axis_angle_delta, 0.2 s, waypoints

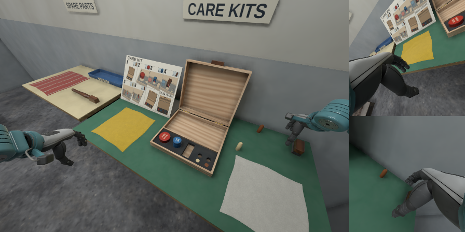R 508 -495 909, 0 0 -100, 79 -61 0, 88, tips 15 -5 125, 23 98 126, 7 98 126. L 409 350 934, 0 0 -100, -100 0 0, 61, tips 15 -9 124, 24 -85 125, 6 -85 125. Base. Head 0 43. Camera 164 0 1336, 74 0 -68, 0 -100 0

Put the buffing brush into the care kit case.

right position: -0.1 -5.2 0.0; rotation: -0.45 0.00 -0.89 1.1; gripper: 8.8; thumb: 0.0 0.1 0.0; index: 0.0 0.0 0.0; middle: 0.0 0.0 0.0
left position: 0.0 0.0 0.0; gripper: 6.2; thumb: 0.0 0.0 0.0; index: 0.0 0.0 0.0; middle: 0.1 0.0 0.0
head: -0.1 -0.1
